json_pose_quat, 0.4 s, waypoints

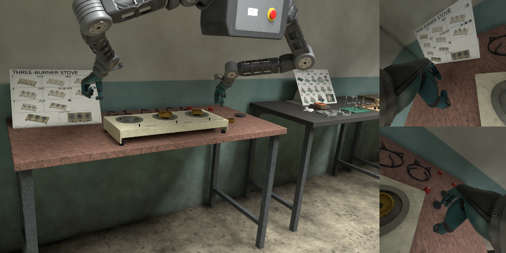R 381 -291 129, 0 -1 -100, 91 -42 0, 59, tips 15 10 125, 23 84 125, 6 84 125, -10 40 66. L 485 398 177, 0 -1 -100, -92 -39 0, 18, tips 17 -24 106, 17 -71 107, 6 -43 74, -10 -40 66. Base. Camera -907 965 490, 74 -61 -27, -62 -78 6
{"right": {"position": [0.381, -0.291, 0.129], "rotation": [0.003, 0.842, 0.539, -0.003], "gripper": 0.059, "thumb": [0.015, 0.010, 0.125], "index": [0.023, 0.084, 0.125], "middle": [0.006, 0.084, 0.125], "ring": [-0.010, 0.040, 0.066]}, "left": {"position": [0.485, 0.398, 0.177], "rotation": [0.003, 0.832, -0.554, 0.005], "gripper": 0.018, "thumb": [0.017, -0.024, 0.106], "index": [0.017, -0.071, 0.107], "middle": [0.006, -0.043, 0.074], "ring": [-0.010, -0.040, 0.066]}, "base": [0.000, 0.000, 0.000]}

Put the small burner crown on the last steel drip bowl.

{"right": {"position": [0.367, -0.390, 0.116], "rotation": [-0.003, 0.910, 0.415, -0.004], "gripper": 0.060, "thumb": [0.015, 0.009, 0.125], "index": [0.023, 0.084, 0.126], "middle": [0.006, 0.084, 0.126]}, "left": {"rotation": [0.002, 0.832, -0.554, 0.004], "gripper": 0.019}}
